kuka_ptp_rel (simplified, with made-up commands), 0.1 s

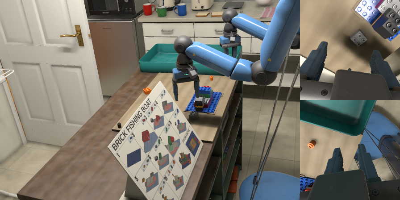R joints 22 -20 133 0 -113 52, 279 -301 970, 0 1 -100, -96 -27 0, 30. L joints -15 11 103 0 -114 -60, 475 106 980, 0 1 -100, -97 -26 -1, 78. Torso joints 793. Base. Camera 347 1400 1657, 19 -87 -46, -98 -16 -11

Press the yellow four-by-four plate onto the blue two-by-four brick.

R: PTP_REL {A1 0.55, A2 0.14, A3 -0.23, A4 0.12, A5 0.04, A6 -0.51}
L: PTP_REL {A1 -0.30, A2 0.13, A3 -0.15, A4 -0.13, A5 -0.02, A6 0.26}
SET_base({forward 2.7, left 19.0, turn_left -2.57})
